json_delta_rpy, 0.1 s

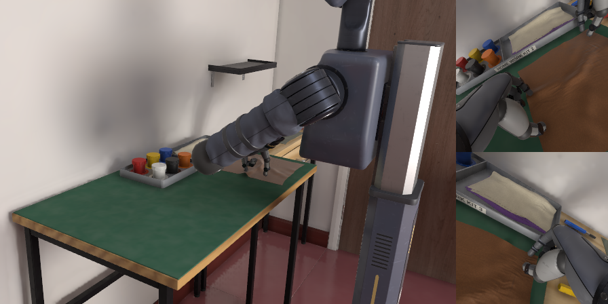R 481 -360 25, 0 20 -98, 100 -1 0, 6, tips 15 32 125, 15 61 125, 6 44 74, -10 41 66, -21 39 59. L 357 -156 25, -1 -20 -98, -100 1 1, 38, tips 15 -10 124, 15 -84 125, 6 -44 74, -10 -40 66, -21 -39 60. Base. Camera -226 1129 541, 45 -84 -31, -87 -49 5

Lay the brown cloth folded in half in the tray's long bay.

{"right": {"position": {"x": -2.9, "y": -0.3, "z": 0.9}, "grip": 0.23, "thumb": {"thumb_x": 0.0, "thumb_y": -8.0, "thumb_z": 0.0}, "index": {"index_x": 0.0, "index_y": 9.0, "index_z": 0.0}}, "left": {"grip": 0.29, "thumb": {"thumb_x": 0.0, "thumb_y": -3.0, "thumb_z": 0.0}, "index": {"index_x": 0.0, "index_y": 2.0, "index_z": 0.0}}}
